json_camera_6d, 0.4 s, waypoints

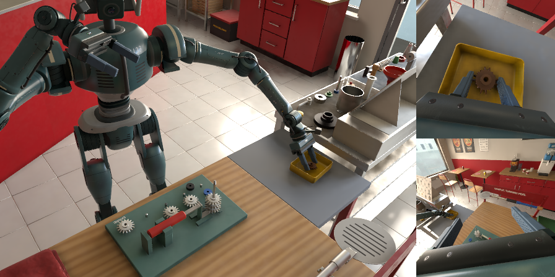R -209 -186 869, 86 50 2, -25 46 -86, 110. L 430 108 1469, 40 90 15, -69 41 -60, 53. Base. Camera 977, 5 -79 -61
{"right": {"position": [-0.209, -0.186, 0.869], "rotation": [0.440, -0.734, -0.518, -0.247, 0.455, -0.855], "gripper": 0.110}, "left": {"position": [0.430, 0.108, 1.469], "rotation": [0.603, -0.138, -0.786, -0.689, 0.406, -0.600], "gripper": 0.053}, "base": [0.000, 0.000, 0.000]}

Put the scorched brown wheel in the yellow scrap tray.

{"right": {"position": [-0.209, -0.185, 0.869], "rotation": [0.440, -0.734, -0.518, -0.247, 0.455, -0.855], "gripper": 0.110}, "left": {"position": [0.430, 0.108, 1.467], "rotation": [0.603, -0.139, -0.786, -0.689, 0.406, -0.600], "gripper": 0.064}, "base": [0.000, 0.000, 0.000]}
